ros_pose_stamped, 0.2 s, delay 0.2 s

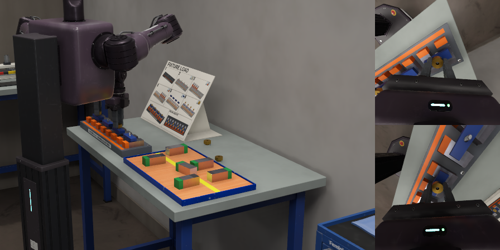R 324 113 65, 0 0 -100, 96 30 0, 27. L 392 335 65, 0 0 -100, 80 61 0, 27. Base. Camera -1169 -1711 744, 69 66 -28, 69 -72 0
right_pose: {position: {x: 0.3238, y: 0.1135, z: 0.0651}, orientation: {x: 0.594, y: 0.805, z: 0.000, w: 0.001}}
right_gripper: {position: 0.0269}
left_pose: {position: {x: 0.3920, y: 0.3346, z: 0.0645}, orientation: {x: -0.444, y: -0.896, z: -0.001, w: 0.001}}
left_gripper: {position: 0.0270}
base: {forward: 0.0000, left: 0.0000, turn_left: 0.000}

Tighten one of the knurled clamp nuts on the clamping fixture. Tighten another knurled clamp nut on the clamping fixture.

right_pose: {position: {x: 0.3231, y: 0.1124, z: 0.0644}, orientation: {x: 0.893, y: 0.451, z: -0.001, w: 0.001}}
right_gripper: {position: 0.0169}
left_pose: {position: {x: 0.3918, y: 0.3342, z: 0.0645}, orientation: {x: -0.800, y: -0.601, z: -0.001, w: 0.000}}
left_gripper: {position: 0.0169}
